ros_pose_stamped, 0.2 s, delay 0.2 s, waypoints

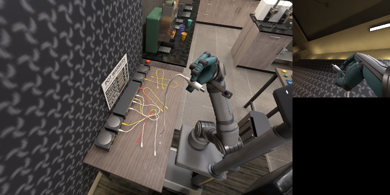R 277 266 1669, 45 89 -9, 5 7 100, 1, tips 15 29 90, 16 47 92, 6 38 52. Base. Camera 303 478 1850, 18 -62 -76, -95 -31 3
pose: {position: {x: 0.2770, y: 0.2655, z: 1.6686}, orientation: {x: 0.175, y: 0.716, z: 0.658, w: 0.155}}
gripper: {position: 0.0011}
thumb: {thumb_x: 0.0152, thumb_y: 0.0286, thumb_z: 0.0904}
index: {index_x: 0.0156, index_y: 0.0468, index_z: 0.0917}
middle: {middle_x: 0.0058, middle_y: 0.0379, middle_z: 0.0523}
base: {forward: 0.0000, left: 0.0000, turn_left: 0.000}

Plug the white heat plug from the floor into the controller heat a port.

pose: {position: {x: 0.2769, y: 0.2656, z: 1.6686}, orientation: {x: 0.175, y: 0.716, z: 0.658, w: 0.155}}
gripper: {position: 0.0000}
thumb: {thumb_x: 0.0161, thumb_y: 0.0439, thumb_z: 0.0831}
index: {index_x: 0.0195, index_y: 0.0299, index_z: 0.0777}
